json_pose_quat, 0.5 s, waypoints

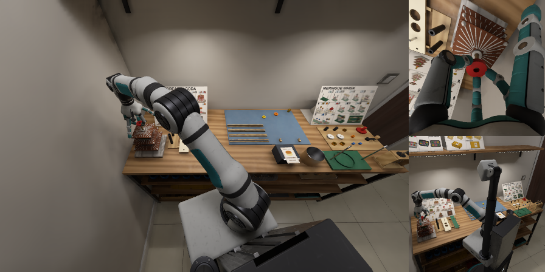R 664 324 1111, 4 1 -100, 76 65 3, 34, tips 0 -25 146, 100 -33 140, 15 20 146, -15 20 146, -94 -30 144. Base. Camera 14 163 1685, 58 -22 -78, -35 -94 0
{"arm": {"position": [0.664, 0.324, 1.111], "rotation": [0.016, 0.419, 0.908, 0.010], "gripper": 0.034, "thumb": [0.000, -0.025, 0.146], "index": [0.100, -0.033, 0.140], "middle": [0.015, 0.020, 0.146], "ring": [-0.015, 0.020, 0.146], "little": [-0.094, -0.030, 0.144]}, "base": [0.000, 0.000, 0.000]}

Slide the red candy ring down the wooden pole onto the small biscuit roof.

{"arm": {"position": [0.663, 0.324, 1.098], "gripper": 0.019, "thumb": [0.000, -0.013, 0.140], "middle": [0.010, 0.012, 0.142], "ring": [-0.008, 0.009, 0.140]}}
